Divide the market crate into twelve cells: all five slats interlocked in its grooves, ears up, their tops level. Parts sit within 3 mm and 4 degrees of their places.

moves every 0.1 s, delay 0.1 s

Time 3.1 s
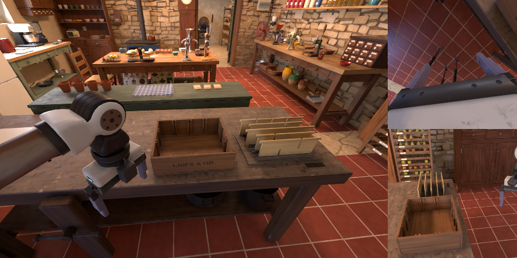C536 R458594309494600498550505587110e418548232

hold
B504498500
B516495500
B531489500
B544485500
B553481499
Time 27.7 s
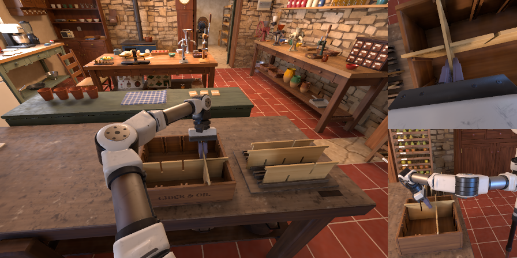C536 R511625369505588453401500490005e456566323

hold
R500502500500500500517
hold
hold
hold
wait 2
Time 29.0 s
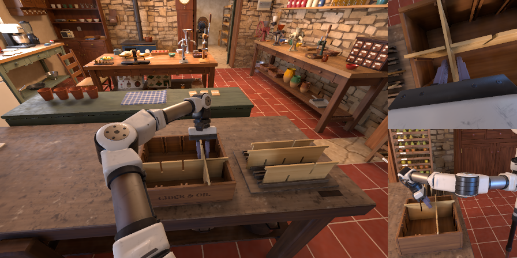C536 R511622369505588453401500490022e456565323

R513458498500494500500e506477497
R527459495500487500500
R541470492500480500500
R550482491500476500500
R555492490500474500500e508489500
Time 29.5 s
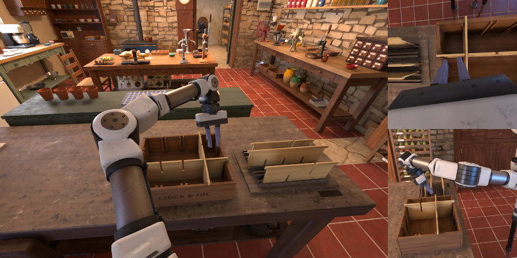C536 R523603366514588455405500469022e459555322

R556496490500473500500e508489500
R556498491500472499500e506497502
R556499492500472499500e506501503
R556500492500473499500e509498503
R555501491501473500500e511498504
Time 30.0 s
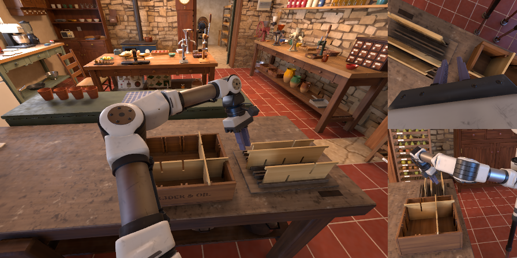C536 R552602362533588467430499428022e463552323

R555502491501473500500e513499505
R555503492500472499500e517501507
R554504493500472499500e519500507
R553505492501473500500e524502509
R551508492501474500500e527502509
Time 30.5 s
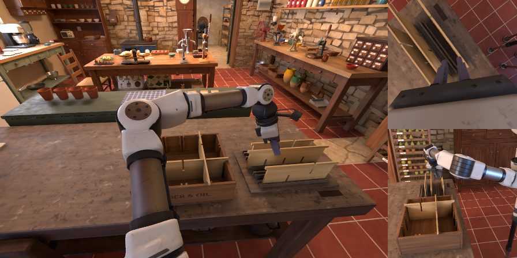C536 R580603358544589487472500404022e471551326

R548511493501476499500e530501508
R540514495500480499500e528497505
R530515497500484500500e523502505
R518514498501490500500e514508505
R510512499501495500500e508511505
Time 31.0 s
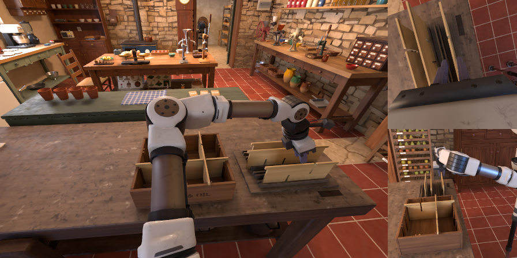C536 R600609356546589504508500400022e486551330

hold
R501502500
hold
hold
R502506500
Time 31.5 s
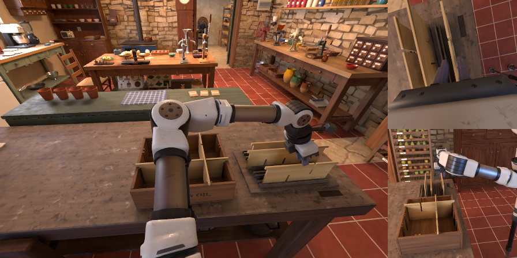C536 R602611355546589505510501401022e487554331

R505512500
R508518500
R508521501
R508521501
R507518501
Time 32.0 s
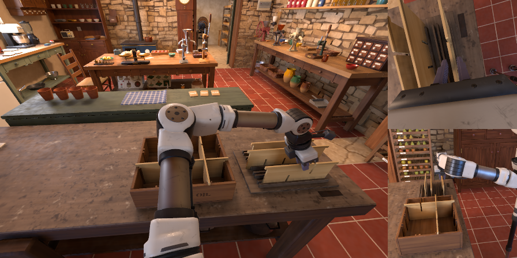C536 R605619356546589505510501401022e490557332

R505513501
R503509500500500500478
R502505500
hold
hold
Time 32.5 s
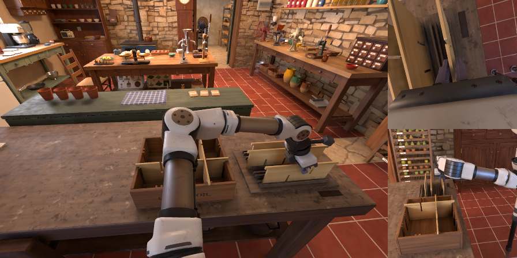C536 R607624356546589505510501401008e493560333

R500501500
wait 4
R500494500
R500486500
R500472500
R500460500
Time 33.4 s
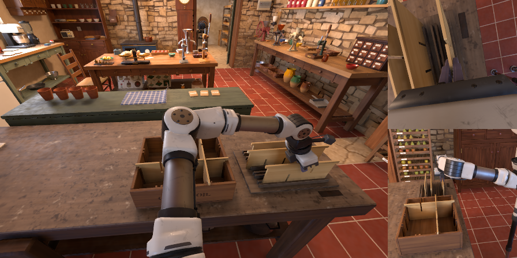C536 R607622356546589505510501401005e493559333

R500450500
R499445500
R494445501500497500500e496487495
R486450502500494500500e490497498
R471465505500488500500e475500497
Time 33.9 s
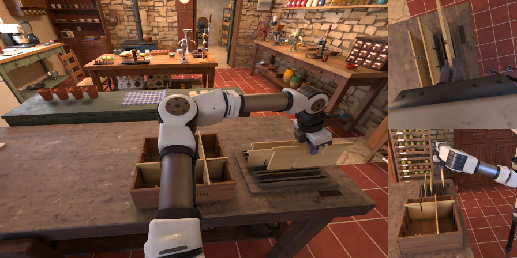C536 R606597356545589506512501401005e492550330

R457480507500484500500e464501495
R450490509499481500500e457503492
R449495509499480501500e458498488
R449498509500480501500e459495485
R448499508500480501500e461503487
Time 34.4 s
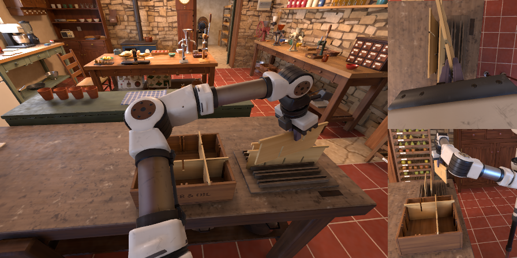C536 R585586359542589518539500408005e474550327

R448500508499480501500e462506486
R449500509499480501500e465501483
R449500508500480501500e465495478
R448500507500480500500e467493476
R447500508499480500500
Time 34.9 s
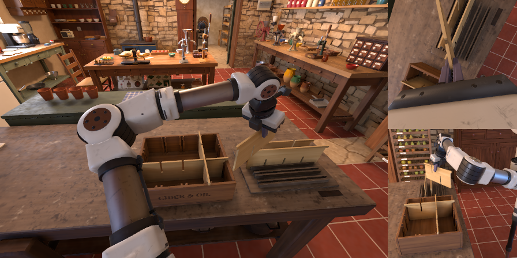C536 R558586363532589532569501428005e455550318

R448500508499481501500
R448501507499481501500e474498476
R448501507500480501500e474512482
R448501507499480500500e476514483
R448502508499480500500e478506479
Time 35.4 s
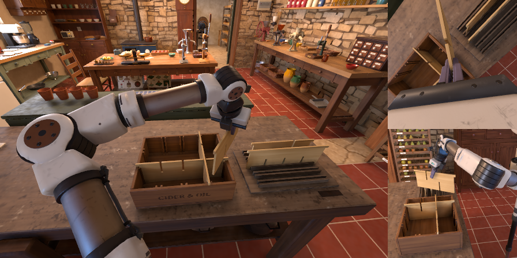C536 R531587366519590540590501456005e439550305

R448503507499480501500e480499476
R448503506500480501500
R449505506500481500500
R451508506500482500500
R459510505499484500500
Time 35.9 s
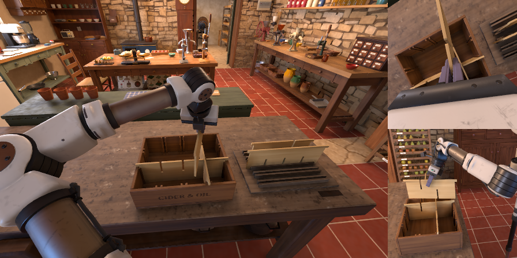C536 R504588369504590543600500490005e429552293

R468510504499487501500
R479510502500492501500
R487509501500495500500
R495505500500498500500
hold
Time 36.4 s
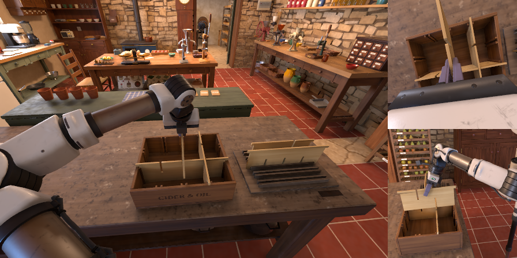C536 R489593371495590543599501510005e425553287

R500500500
hold
hold
R500504500
R500509500499500500500
R500512500
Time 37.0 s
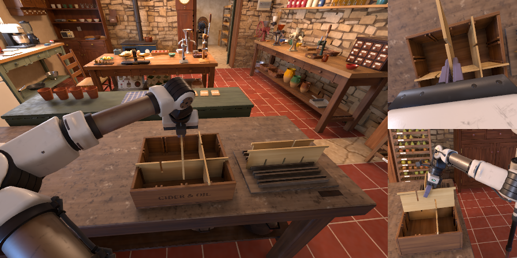C536 R489595371494590542599501511005e425553287

R501511500
R501509500
R500507501
R500506502
R500506502
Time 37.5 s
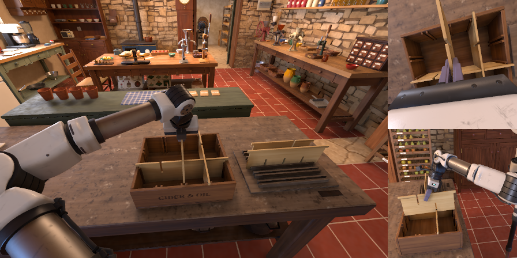C536 R489600371494591542599501511005e424556288

R500507501501500500500
R500509499502500500500
R500513498503500500500
R500517498
R500518498502500500500
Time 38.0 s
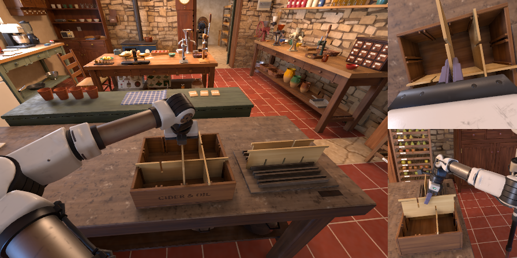C536 R489605371494589544599501511005e423558287

R500518499
R500518499
R500519499
R500521500
R500522500
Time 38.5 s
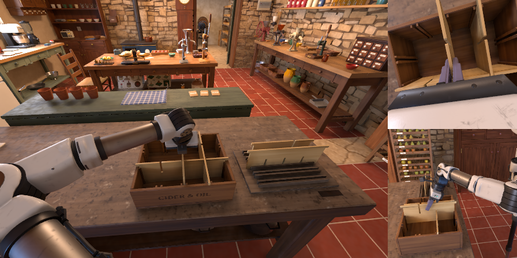C536 R489615371494589546599501511005e422562287

R500521500
R500518499
R500513499
R500509500
hold
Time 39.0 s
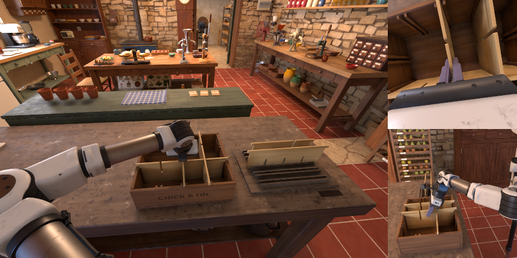C536 R489624371494589546599501511005e422567288

hold
R500502500500500500517
hold
hold
hold
hold
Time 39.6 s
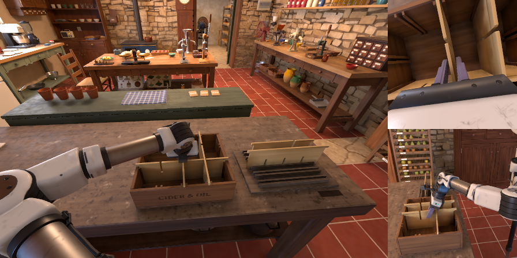C536 R489625371494589546599501511022e421568288

hold
R500493500
R500484500
R500470500
R503459501500502500500
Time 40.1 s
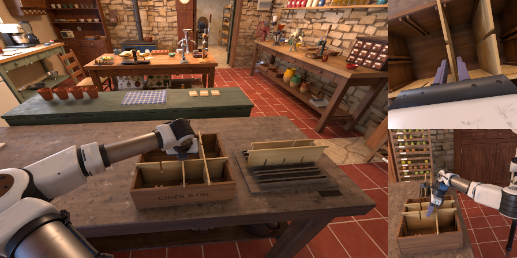C536 R489621371494589546599501511022e422566288

R519457503500508500500
R537462507500515500500
R553475510500521500500
R561486511501525500500
R564494511501526500500
